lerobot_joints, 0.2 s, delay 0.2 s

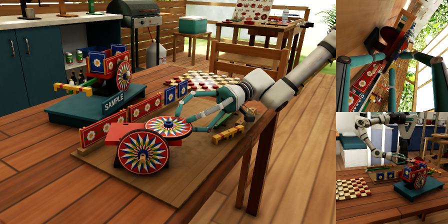R joints 62 77 -114 106 16 45 28, 441 -171 102, 26 95 -17, 5 17 98, 36, tips 0 -24 199, 21 13 200, -21 12 200. Torso joints 333. Base. Camera 80 358 410, 57 -72 -41, -78 -63 2
{"j1.pos": 61.9, "j2.pos": 77.0, "j3.pos": -114.3, "j4.pos": 106.3, "j5.pos": 16.1, "j6.pos": 45.4, "j7.pos": 27.8, "grip.pos": 21, "thumb_x.pos": 0.0, "thumb_y.pos": -23.9, "thumb_z.pos": 199.2, "index_x.pos": 21.4, "index_y.pos": 12.7, "index_z.pos": 199.6, "middle_x.pos": -21.4, "middle_y.pos": 12.5, "middle_z.pos": 200.0, "t1.pos": 333.4, "forward.pos": 0.0, "left.pos": 0.0, "turn_left.pos": 0.0}

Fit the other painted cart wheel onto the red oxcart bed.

{"j1.pos": 61.9, "j2.pos": 77.0, "j3.pos": -114.3, "j4.pos": 106.3, "j5.pos": 16.2, "j6.pos": 45.3, "j7.pos": 27.8, "grip.pos": 14, "thumb_x.pos": 0.0, "thumb_y.pos": -18.5, "thumb_z.pos": 199.2, "index_x.pos": 15.7, "index_y.pos": 9.1, "index_z.pos": 199.6, "middle_x.pos": -16.0, "middle_y.pos": 9.3, "middle_z.pos": 199.4, "t1.pos": 333.4, "forward.pos": 0.1, "left.pos": 0.2, "turn_left.pos": 0.0}
